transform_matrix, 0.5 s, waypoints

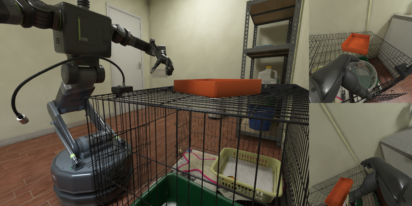R 536 -240 1042, 44 77 -46, 88 -47 6, 96, tips 15 -12 123, 21 106 124, 4 106 125, -13 107 122, -28 104 102. L 433 209 787, -3 -63 -78, -100 4 0, 96, tips 15 12 122, 21 -105 125, 4 -96 126, -13 -97 121, -28 -96 107. Camera 941 -472 761, -62 76 -18, 78 63 -3
right matrix: 0.170 0.882 0.440 0.536 0.432 -0.468 0.771 -0.240 0.886 0.059 -0.461 1.042; gripper: 0.096; thumb: 0.015 -0.012 0.123; index: 0.021 0.106 0.124; middle: 0.004 0.106 0.125; ring: -0.013 0.107 0.122; little: -0.028 0.104 0.102
left matrix: -0.034 -0.999 -0.027 0.433 -0.774 0.044 -0.631 0.209 0.632 -0.001 -0.775 0.787; gripper: 0.096; thumb: 0.015 0.012 0.122; index: 0.021 -0.105 0.125; middle: 0.004 -0.096 0.126; ring: -0.013 -0.097 0.121; little: -0.028 -0.096 0.107

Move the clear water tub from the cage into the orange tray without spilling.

right matrix: 0.169 0.882 0.440 0.536 0.432 -0.467 0.771 -0.240 0.886 0.059 -0.460 1.042
left matrix: 0.079 -0.995 0.065 0.625 -0.769 -0.102 -0.632 0.152 0.635 0.000 -0.773 0.824; gripper: 0.082; thumb: 0.015 0.004 0.125; index: 0.021 -0.097 0.127; middle: 0.005 -0.091 0.126; little: -0.028 -0.098 0.106
